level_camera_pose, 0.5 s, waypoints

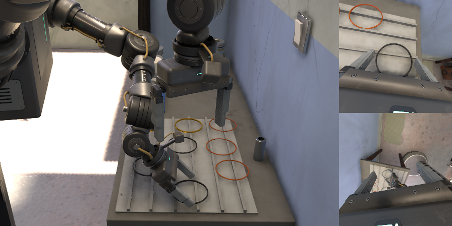R 43 325 559, 0 100 0, -90 0 -44, 110. L 68 674 815, 70 71 -4, -7 1 -100, 110. Base. Camera 700, 1 47 88, 100 -2 0
R511581390500600500410500456110 L517668454570571496493501400110 B500500500

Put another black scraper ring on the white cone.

L517670454570571495493500400100
